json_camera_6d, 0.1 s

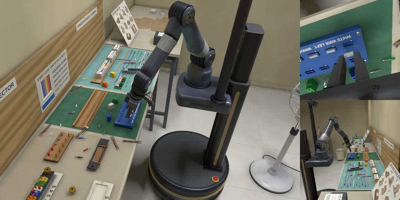R -108 71 1343, -34 73 59, -18 56 -81, 17. Base. Camera 922, 8 -81 -59
{"arm": {"position": [-0.108, 0.071, 1.343], "rotation": [0.922, 0.382, 0.059, -0.182, 0.563, -0.806], "gripper": 0.017}, "base": [0.000, 0.000, 0.000]}

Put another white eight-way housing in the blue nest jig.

{"arm": {"position": [-0.109, 0.084, 1.347], "rotation": [0.923, 0.380, 0.057, -0.181, 0.561, -0.808], "gripper": 0.000}, "base": [0.000, 0.000, 0.000]}
